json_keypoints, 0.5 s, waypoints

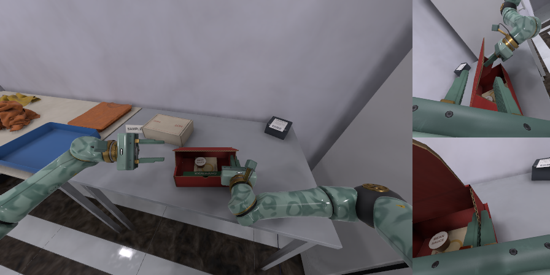R 532 -111 124, 98 -3 -20, -3 -100 -4, 2. L 480 149 225, 13 -98 -12, -66 0 -75, 44. Base. Head 0 40. Camera 166 0 547, 76 0 -65, 0 -100 0
{"right": {"points": [414.7, -107.6, 148.6, 532.6, -99.6, 124.6, 531.8, -121.7, 123.7]}, "left": {"points": [464.3, 266.9, 238.7, 458.6, 148.9, 200.4, 500.9, 148.6, 248.7]}, "base": [0.0, 0.0, 0.000], "head": [-0.001, 0.701]}

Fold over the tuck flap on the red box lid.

{"right": {"points": [414.7, -107.4, 148.5, 532.5, -100.5, 124.3, 531.8, -120.7, 123.5]}, "left": {"points": [469.9, 218.1, 233.2, 464.2, 100.0, 195.1, 506.9, 99.9, 242.9]}}
